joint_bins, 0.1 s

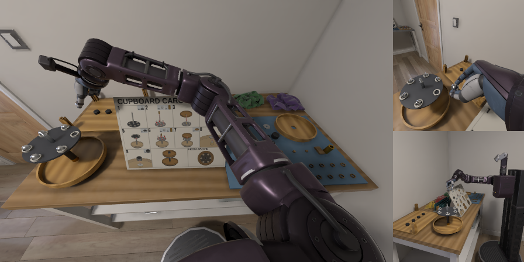R joints 91 12 -70 81 64 -64 77, 590 134 292, 0 59 -81, 100 7 5, 7, tips 13 25 104, 13 51 105, 6 38 53, -9 36 47, -18 35 43. Torso joints 647. Base. Head -26 47. Camera 123 -37 528, 61 -30 -73, -45 -90 0

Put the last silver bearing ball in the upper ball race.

127 115 126 111 126 131 126 0 128 128 128 128 128 128 128 128 128 128 128 128 128 128 128 128 128 128 128 128 128
